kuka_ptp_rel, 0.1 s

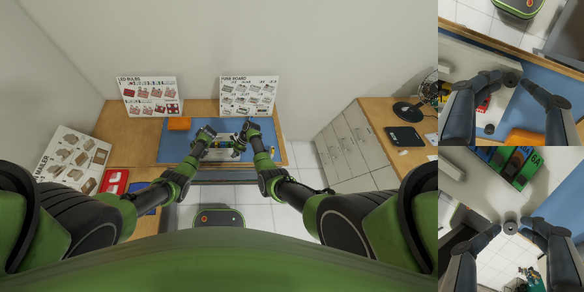R joints -6 19 56 31 -100 51, 516 -123 94, 1 0 -100, 69 -72 1, 32, tips 0 -25 145, 12 24 146, -12 24 146. L joints -20 19 57 -32 -100 -53, 514 123 94, 0 -1 -100, -27 96 -1, 32, tips 0 25 145, 12 -24 147, -12 -24 146. Torso joints 841. Base. Head 0 63. Camera 99 -1 1027, 45 0 -89, 0 -100 0

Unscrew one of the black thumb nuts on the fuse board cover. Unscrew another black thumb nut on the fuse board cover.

R: PTP_REL {A1 0.35, A2 -2.61, A3 3.50, A4 1.88, A5 6.58, A6 9.12}
R: GRIP(31.6)
L: PTP_REL {A1 -0.15, A2 -2.58, A3 3.54, A4 -1.36, A5 6.71, A6 -9.40}
L: GRIP(31.7)
